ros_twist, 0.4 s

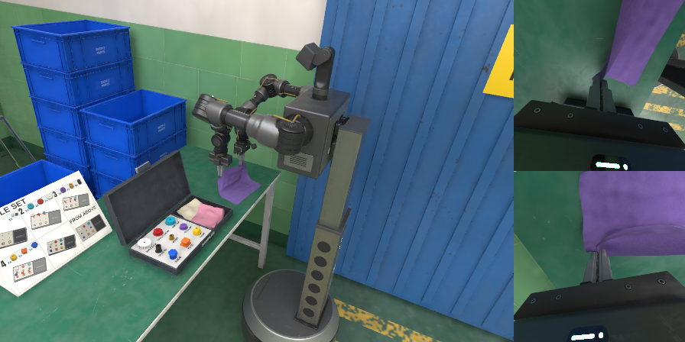R 482 -200 913, 0 0 -100, 1 100 0, 2. L 498 0 934, 3 -10 -99, -100 1 -4, 2. Base. Camera -281 1333 1845, 34 -80 -50, -90 -44 8

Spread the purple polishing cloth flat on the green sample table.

right_twist: {linear: {x: 0.100, y: 0.000, z: -0.101}, angular: {x: 0.00, y: 0.00, z: 0.00}}
right_gripper: {position: 0.000}
left_twist: {linear: {x: 0.122, y: -0.001, z: -0.124}, angular: {x: 0.00, y: -0.04, z: -0.02}}
left_gripper: {position: 0.000}
cmd_vel: {linear: {x: 0.000, y: 0.000}, angular: {z: 0.000}}
